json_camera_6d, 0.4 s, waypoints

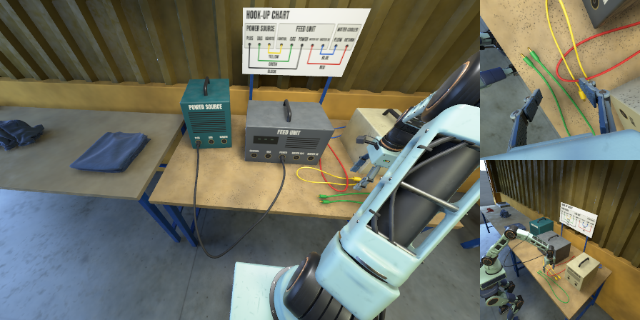R 496 74 679, -8 67 74, 32 -68 66, 90. Base. Camera 662, 0 -69 -72
{"arm": {"position": [0.496, 0.074, 0.679], "rotation": [-0.944, -0.286, 0.165, 0.321, -0.682, 0.657], "gripper": 0.090}, "base": [0.000, 0.000, 0.000]}

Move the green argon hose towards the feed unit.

{"arm": {"position": [0.557, 0.111, 0.674], "rotation": [-0.995, -0.080, 0.059, 0.098, -0.719, 0.689], "gripper": 0.090}, "base": [0.000, 0.000, 0.000]}
